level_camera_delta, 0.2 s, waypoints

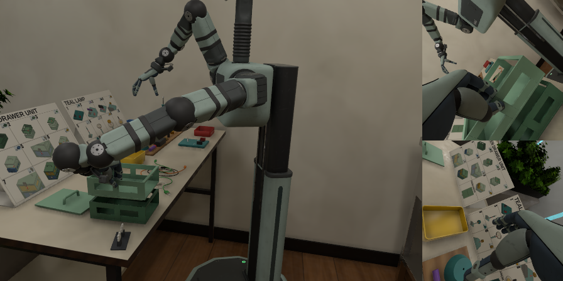R -290 224 1530, -1 100 0, -94 -1 -35, 81, tips 13 -10 103, 18 89 104, 3 90 105, -11 90 102. L -258 390 890, 13 92 37, -35 39 -85, 0, tips 13 -33 103, 17 -44 105, 4 -41 105, -11 -39 102. Base. Camera 1323, 1 27 96, 100 -4 0

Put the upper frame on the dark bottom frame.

R500500500 L500499500500500500500t497474486i499518490m501511492r501504498 B500500500
